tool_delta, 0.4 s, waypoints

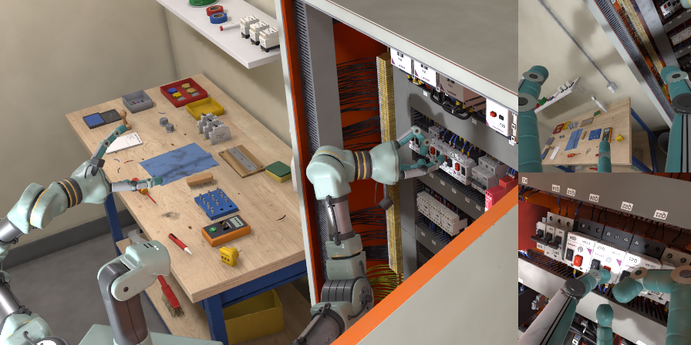R 265 937 1591, 99 9 10, -8 -25 97, 9, tips 0 0 147, 16 9 108, -16 9 108. L -388 895 1633, 74 7 67, 66 13 -74, 142, tips 0 82 147, 71 -41 147, -71 -41 147. Camera 2452, -6 50 86, 99 12 0

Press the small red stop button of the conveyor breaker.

R501487429500500500501t500500500i500500500m501499501 L500502503500500500500
